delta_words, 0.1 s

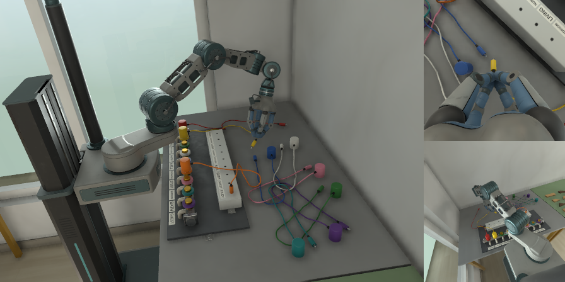R 122 718 1222, -26 91 -31, -11 29 95, 0, tips 0 -8 160, 11 0 160, 0 11 159, -12 0 160. Base. Camera 782, -5 52 85, 100 10 0

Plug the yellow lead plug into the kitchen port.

R left 5 up 14 near 3 tipaway 0t500511494i486500493m500488494r514500494
